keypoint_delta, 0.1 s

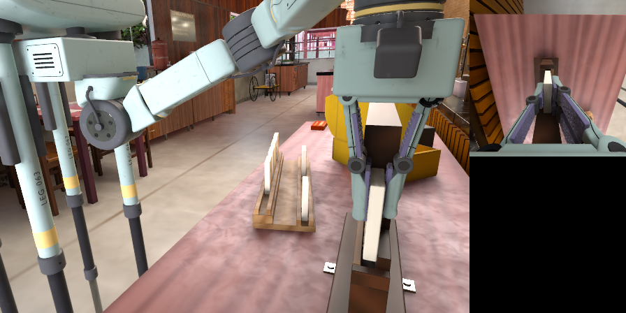R 127 125 263, -1 100 0, -91 -1 41, 11. Base. Camera 1116, -1 30 95, 100 4 0

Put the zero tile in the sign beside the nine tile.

R500507500491500504511500496 B500500500
